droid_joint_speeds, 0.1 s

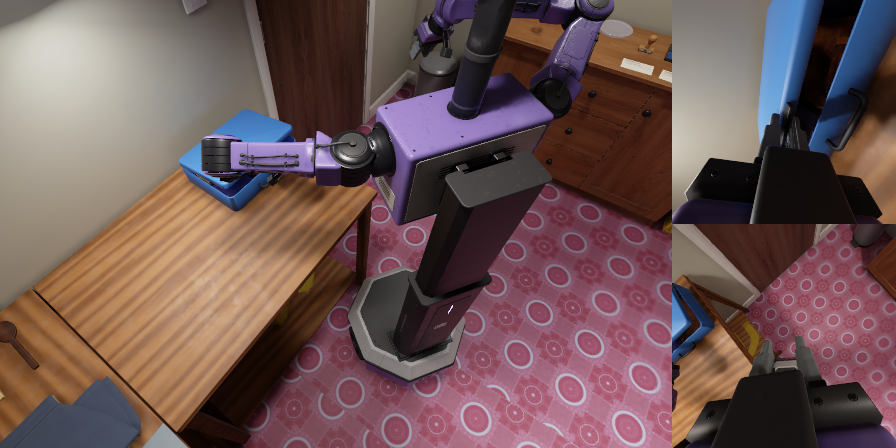R joints 120 54 79 125 -65 -91 96, 479 -138 399, 46 10 -88, 8 -99 -7, 31. L joints 100 70 32 124 -157 -95 69, 476 410 150, 75 50 -42, -35 -23 -91, 14. Torso joints 838. Base. Camera -470 455 1085, 53 -16 -83, -34 -94 -3

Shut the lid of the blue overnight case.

[0.00, 0.00, 0.00, 0.00, 0.00, 0.00, 0.00, 0.67, -0.27, -0.18, 0.04, -0.16, -0.05, -0.23, 0.33, 0.85, 0.000, 0.000, 0.000, 0.00]
